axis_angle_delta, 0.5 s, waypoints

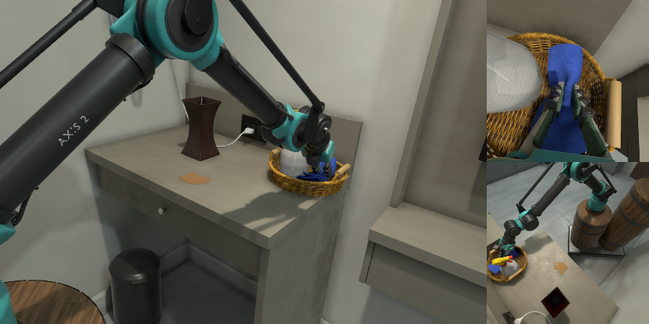R 922 564 36, 41 50 -77, 77 -64 0, 16. Camera 519 -390 462, 14 92 -38, 99 -13 7

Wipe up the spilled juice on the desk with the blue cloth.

position: 0.0 0.0 3.0; rotation: -0.44 0.10 0.89 0.6; gripper: 0.8
